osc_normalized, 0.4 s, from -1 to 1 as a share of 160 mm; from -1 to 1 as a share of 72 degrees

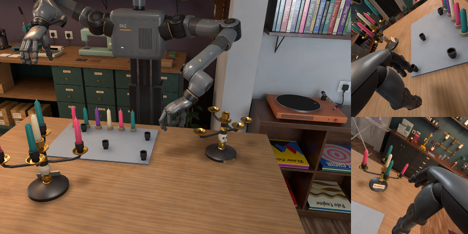R 523 -299 1254, 15 13 -98, 99 -8 14, 96, tips 17 -13 122, 29 106 123, 6 107 125, -18 107 121. L 550 250 1012, -1 -1 -100, -37 93 -1, 57, tips 16 -10 124, 27 -84 125, 6 -84 125, -13 -40 67. Camera 1569 350 1557, -89 -8 -44, -11 99 3

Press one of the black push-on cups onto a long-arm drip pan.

[0.000, 0.000, 0.000, 0.000, 0.000, 0.000, -1.00, 0.000, 0.000, 0.000, 0.000, 0.000, 0.000, 0.000, 0.000, 0.000, 0.000, 0.000, 0.000, 0.261, -0.346, -0.194, 0.004, 0.002, 0.225, -0.19, 0.000, 0.000, 0.000, 0.000, 0.000, 0.000, 0.000, 0.000, 0.000, 0.000, 0.000, 0.000]
